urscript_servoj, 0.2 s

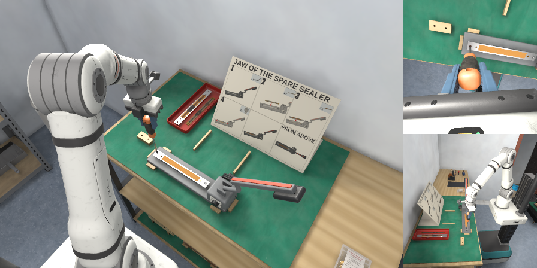R joints -31 20 113 -1 46 -160, 468 239 220, 2 -1 -100, 21 -98 1, 31. Torso joints 532. Base. Camera 31 -288 978, 51 36 -78, 55 -84 -3
servoj([-0.5373, 0.3426, 1.9710, -0.0228, 0.8109, -2.8010])
rq_move(183)
set_torso([0.532])
set_base([0.000, 0.000, 0.0000])

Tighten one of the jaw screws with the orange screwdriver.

servoj([-0.5356, 0.3611, 1.9707, -0.0190, 0.7930, -2.5955])
rq_move(204)
